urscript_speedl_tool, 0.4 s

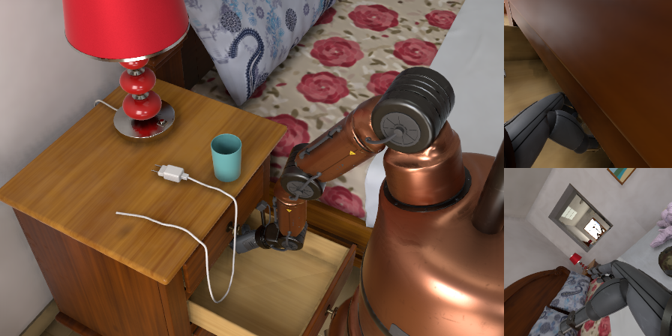R 730 644 1098, -67 -16 73, 73 4 68, 81, tips 13 -10 103, 18 89 104, 3 90 105, -11 90 102. L -64 1307 1027, -40 44 80, 75 -34 56, 24, tips 13 -13 105, 13 -62 105, 5 -37 59, -8 -34 53. Camera 1350, 0 72 70, 100 1 0

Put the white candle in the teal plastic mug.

speedl(in_tool([0.000, 0.000, 0.000, 0.00, 0.00, 0.00]), a=5) # right
rq_move(0) # right
set_thumb([0.000, 0.000, 0.000]) # right
set_index([0.000, 0.000, 0.000]) # right
set_middle([0.000, 0.000, 0.000]) # right
set_ring([0.000, 0.000, 0.000]) # right
speedl(in_tool([-0.002, 0.000, -0.004, 0.00, 0.00, 0.00]), a=5) # left
rq_move(227) # left
set_thumb([0.004, -0.001, 0.002]) # left
set_index([0.000, 0.000, 0.000]) # left
set_middle([0.000, 0.000, -0.007]) # left
set_ring([0.000, 0.000, -0.008]) # left
